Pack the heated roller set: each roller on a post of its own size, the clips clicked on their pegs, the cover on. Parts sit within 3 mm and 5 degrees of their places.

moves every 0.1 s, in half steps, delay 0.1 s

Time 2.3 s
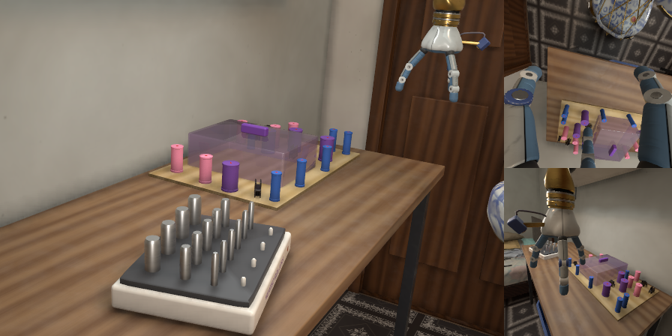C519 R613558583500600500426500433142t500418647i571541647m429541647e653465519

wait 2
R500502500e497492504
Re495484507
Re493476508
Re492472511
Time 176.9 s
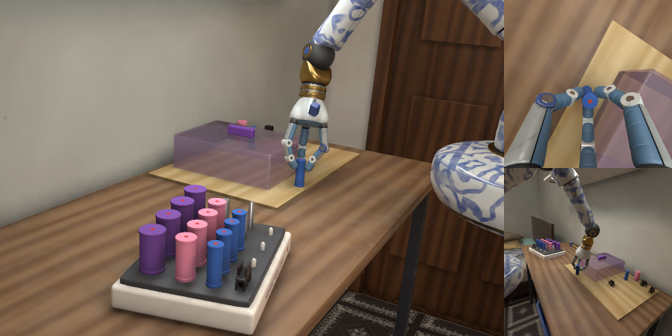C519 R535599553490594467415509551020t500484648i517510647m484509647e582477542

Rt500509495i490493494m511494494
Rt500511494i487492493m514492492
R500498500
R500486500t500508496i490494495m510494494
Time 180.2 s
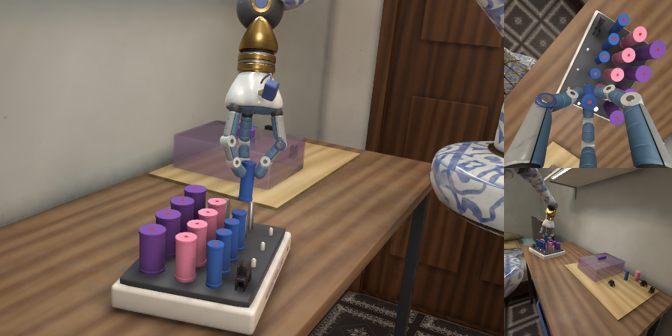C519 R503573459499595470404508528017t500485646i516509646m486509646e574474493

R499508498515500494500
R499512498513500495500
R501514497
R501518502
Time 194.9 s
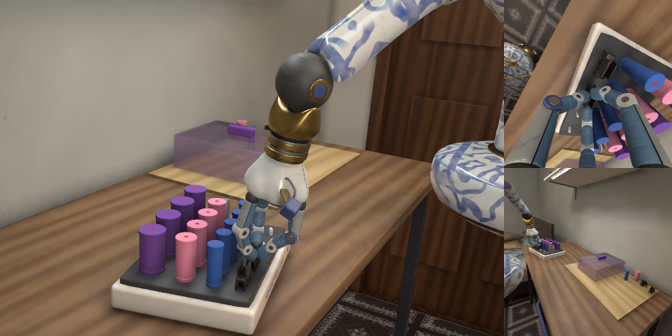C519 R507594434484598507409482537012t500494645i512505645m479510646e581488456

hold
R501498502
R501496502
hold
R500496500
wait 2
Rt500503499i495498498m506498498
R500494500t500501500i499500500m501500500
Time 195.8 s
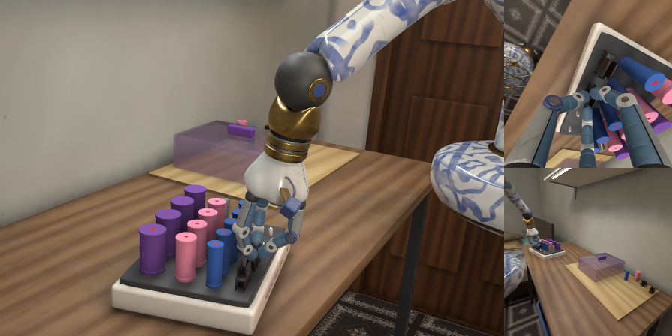C519 R507594434484598507409482537012t500494645i512505646m479510646e581488457

Rt500499500i501501500m499500500
R500494500t500499500i501501500m499501500
R500494500t500498499i502501499m498501499
R500492500t500497499i502502499m498502499
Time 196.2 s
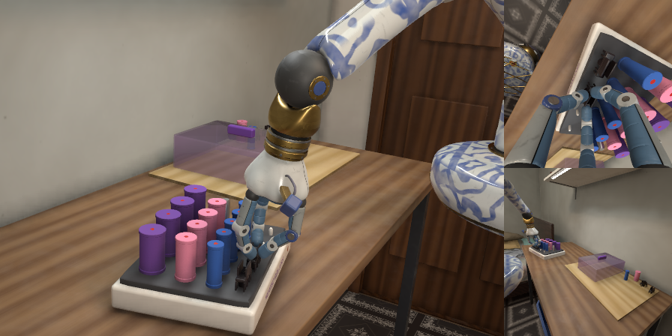C519 R507594434484598508409482537015t500492646i514505646m477510647e581488457

R501486502t500489500i505504500m496504500
R503478501t500489501m497504500
R503458501t500491502i503503501m499502501
R502438499t500495501m502500500
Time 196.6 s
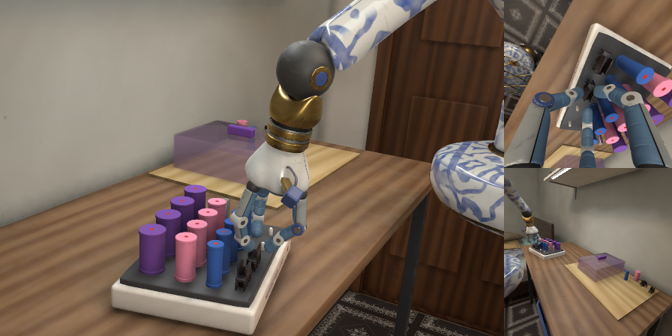C519 R508590434484598507409482537029t500482646i518509646m474514646e582486457

R500428500m503499500
R501432502i500501500m504498500
R501456502m504498500
Rm505498500
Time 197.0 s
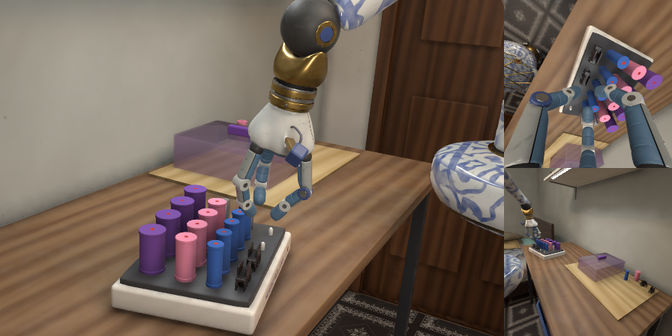C519 R508576434484598507409482537030t500479647i518510647m477513647e585480460

Rm504498500
hold
hold
hold
B500496500
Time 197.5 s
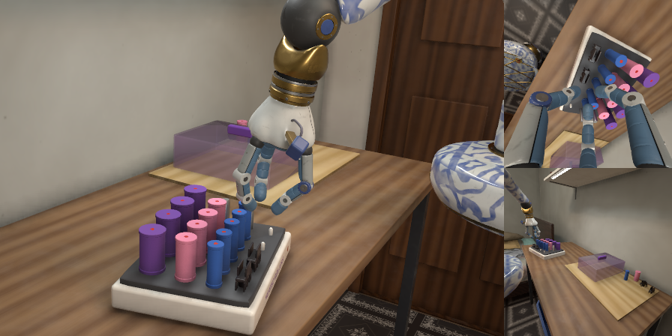C519 R508575434484598508409482537027t500479647i518510646m481511647e585479460

B502485499
B504470498
B506456498
B507447498
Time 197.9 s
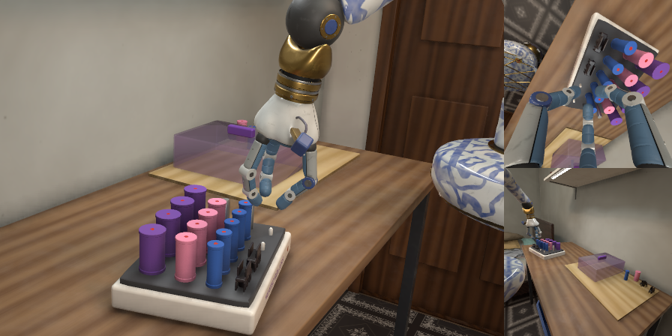C519 R510575439484598508409482537027t500479647i518510646m481511647e588479466

B508443497
B507444497
B506450497
B505462498
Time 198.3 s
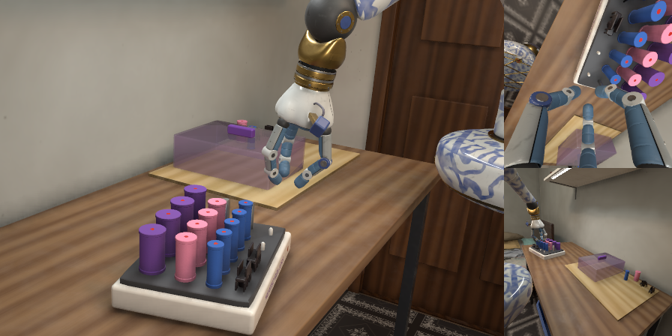C519 R519575465484598508409482538027t500479647i518510646m481511647e596479488

B504477499
hold
hold
hold
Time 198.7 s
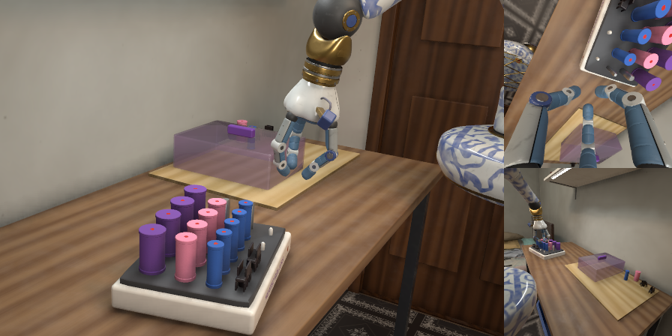C519 R522575473484598508409482539027t500479647i518510646m481511647e600479498

hold
hold
hold
R498488513t500498500i502501500m498501500
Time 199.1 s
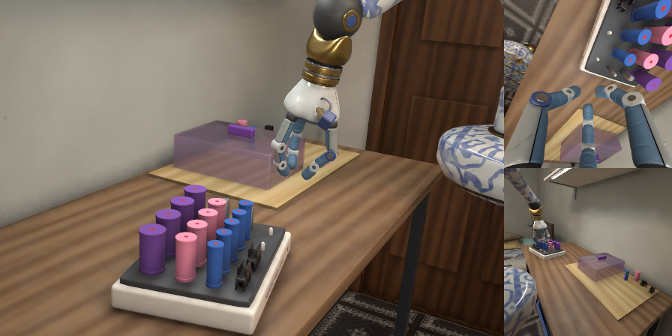C519 R522575472484598508409482539027t500479647i518510646m481511647e600479498

R496476530500502500500t500492500i507504500m493504500
R492472555499512503500t500491500i508505500m492505500
R490476577497522504500i507504500
R488486596497526504500
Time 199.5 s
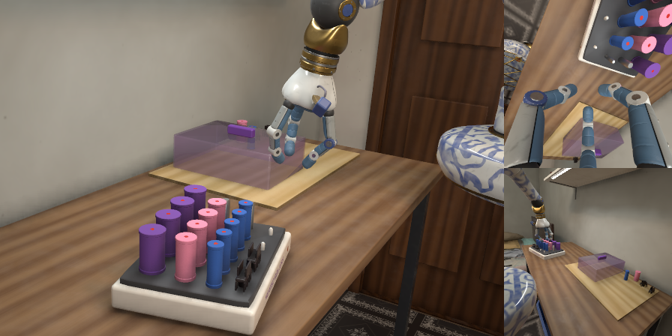C519 R521572478484598508411482541038t500472647i523513646m477514647e601476501

R486494609497528504500
R485500612496528505500
R485504612497528506500
R485508612498526505500
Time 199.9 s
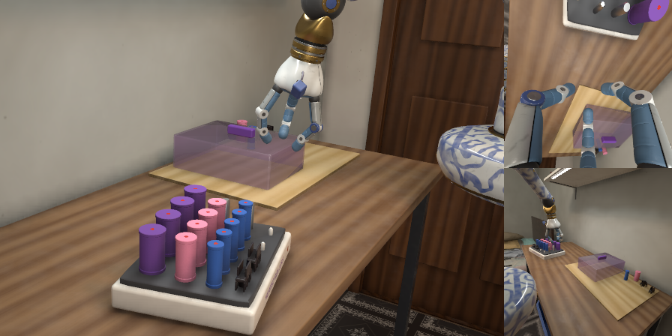C519 R518570502482598509423480560046t500469647i527515646m473516647e601470509

R485510612498526505500
R485510612497528504500
R485510612496528505500
R485510612497526506500
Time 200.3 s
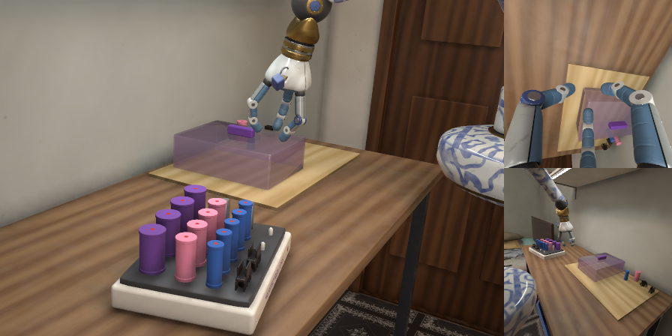C519 R515572526480597511437479575046t500469647i527515646m473516647e598469517

R485510612497526506500
R485510612497528506500
R485510612497528506500
R485508612497526506500
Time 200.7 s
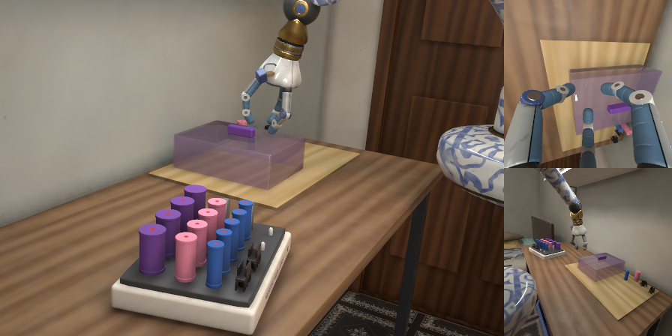C519 R512574549478597512454479586046t500469647i527515646m473516647e594470526

R485508612497526506500
R485510612497526506500
R483510613495526507500
R485510612495528507500
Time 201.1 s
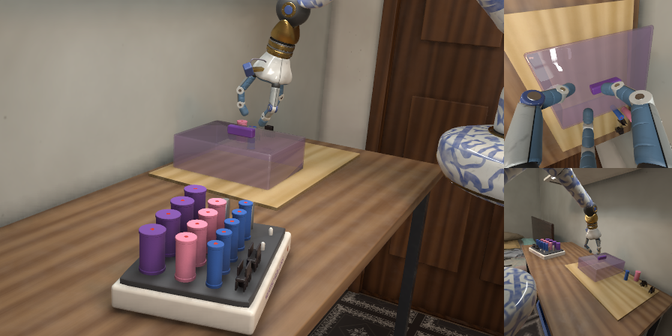C519 R509577573477596514472480594046t500469647i527515646m473516647e589473536

R485510612496528509500
R485510612498526508500
R485510612495526507500
R487512611495526507500
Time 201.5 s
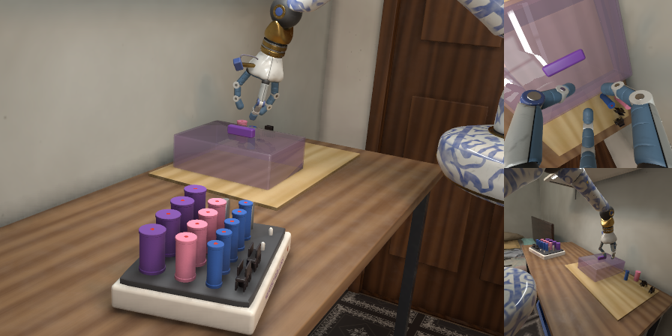C519 R505579596475596515492482598046t500469647i527515646m473516647e584480548

R487514611496526509500
R486520609496526509500
R485526607496526509500
R486532597496526509500
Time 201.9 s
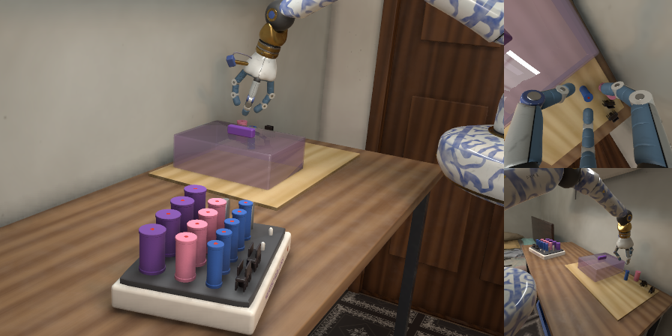C519 R503582616474595516510486599046t500469647i527515646m473516647e580490562

R487534583496524509500
R491530560495520507500
R494526538497516506500
R496514518
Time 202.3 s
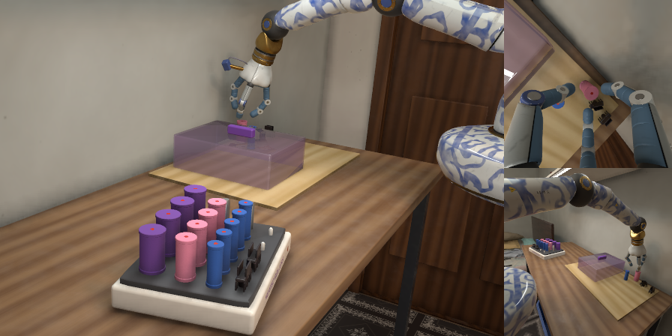C519 R501588634472594517527490596046t500469647i527515646m473516647e578504574

hold
hold
hold
hold
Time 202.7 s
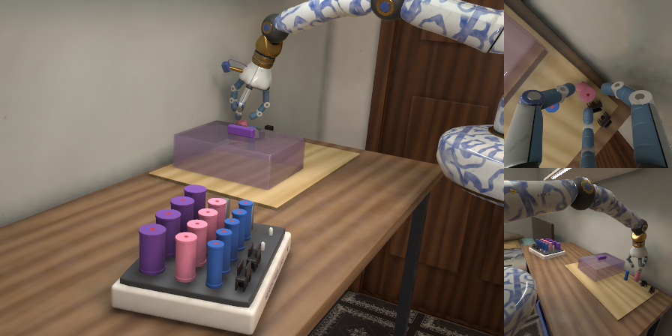C519 R500590636471594518531491595046t500469647i527515646m473516647e578506575

R501524506t500505500i496498500m504497500
R502546512
R503550510t500505500i496498500m504497500
R502536503t500505500i496498500m504497500
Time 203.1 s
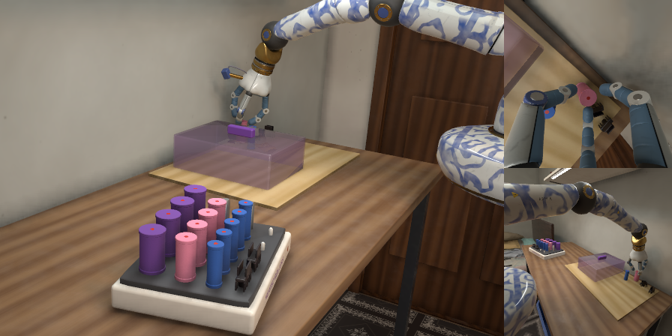C519 R500596638471594518531491595038t500474647i524514647m476514647e578509576

R500520500t500505500i496498500m504498500
Rt500505500i496498500m504498500
Rt500505500i496497500m505498500
Rt500505500i496497500m504498500
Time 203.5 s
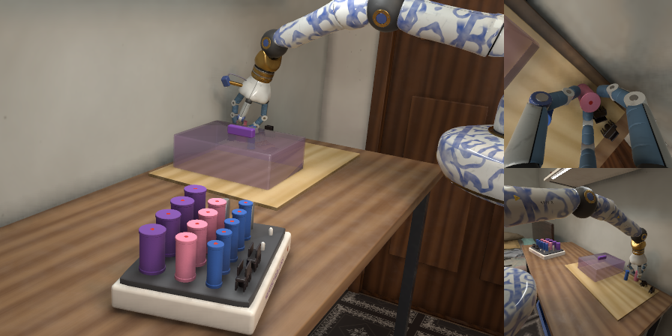C519 R500600638471594518531491595029t500479647i520512647m480511647e578513577

Rt500501500i499499500m501499500
Rt500504498i494497497m506496497
Rt500508496i489494494m511493494
Rt500511494i486492492m514491492
Rt500511495i487493494
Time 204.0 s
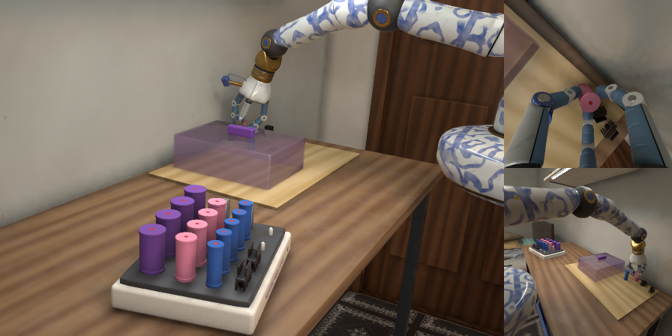C519 R501600638471594518531491595025t500480647i518511646m481511647e578512577

hold
R501498502i489494495
hold
hold
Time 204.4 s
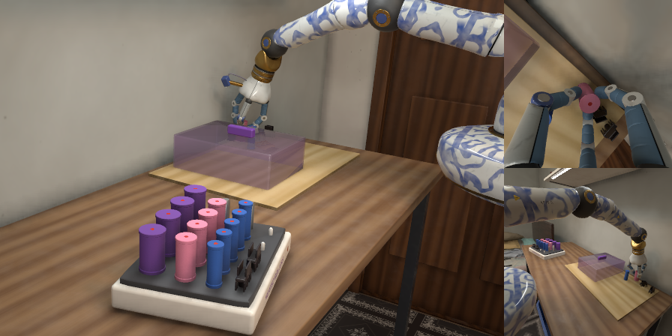C519 R501600638471594518531491595024t500481646i517510646m482510646e578512577

hold
R501486497
R501470493
R502444487501492497500
R501424481500484496500
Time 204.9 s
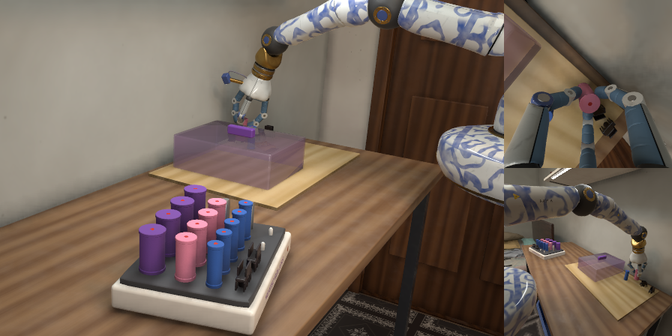C519 R501597638471594518531491595024t500481646i517510646m482510646e578510577

R500410468500480496500
R500410452499478494500
R498424428499478494500e507440455
R497444410499478494500
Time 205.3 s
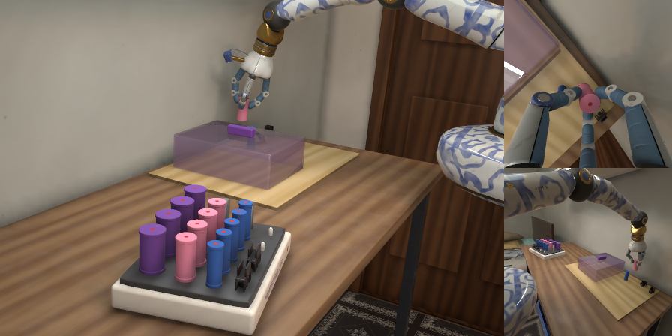C519 R501580631471595515518490598024t500481646i517510646m482510646e580498573

R497462396500478496500
R497474394500478496500
R496484392498480497500
R495488390497480495500
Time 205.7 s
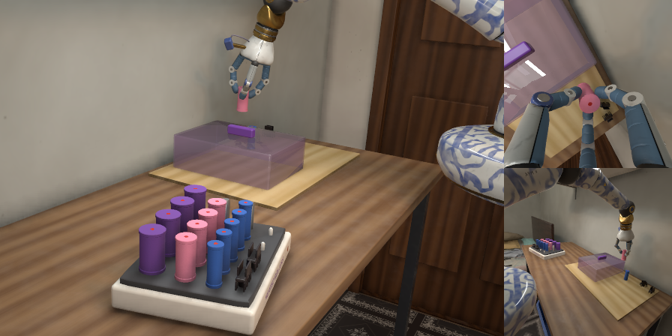C519 R500571611472595510501490599024t500481646i517510646m482510646e582486561

R495490390498478497500
R495492390498478497500
R496492392498478497500
R498492391498478497500
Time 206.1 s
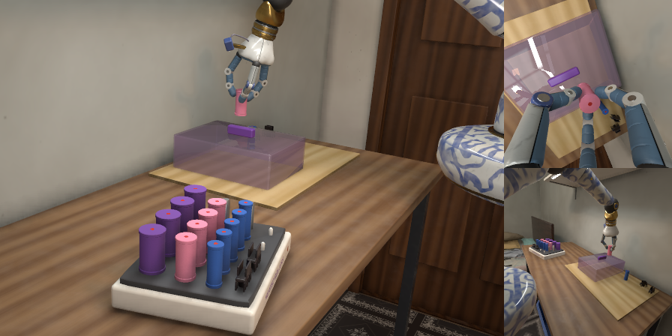C519 R499569588473596505486491599024t500481646i517510646m482510646e584480550

R497492389499478498500
R495490390499478498500
R495492390499478498500
R495492390499478498500
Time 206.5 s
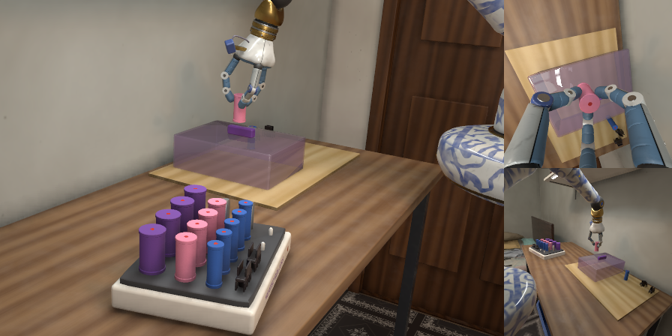C519 R498568565474596501470491595024t500481646i517510646m482510646e587476541

R497492389499478498500
R496492392497478499500
R496490392497478499500
R495490390497478499500
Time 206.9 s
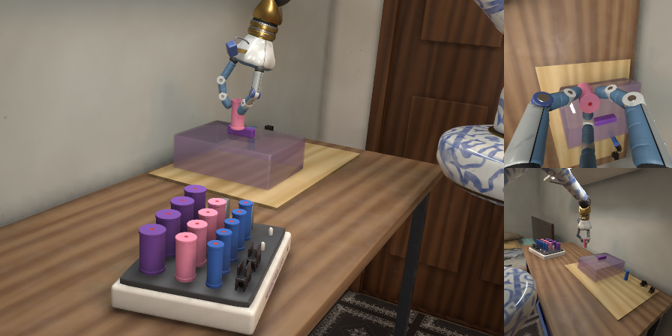C519 R497566542475597496456492589024t500481646i517510646m482510646e588475533

R497492389497478499500
R496492392498478501500
R496492392498478501500
R495492390498478501500
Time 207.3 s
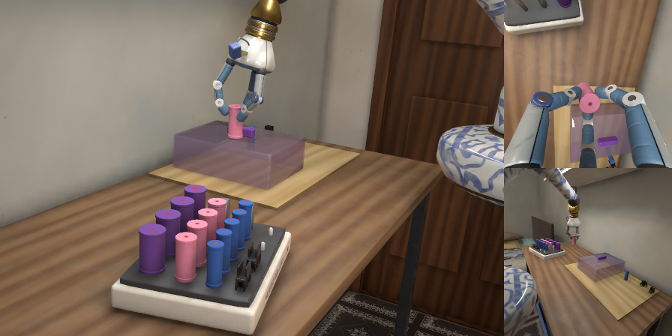C519 R496564521476597491444494582024t500481646i517510646m482510646e588476526

R497496389498478501500
R496500392497478504500
R498508391497478504500
R497516394497478502500
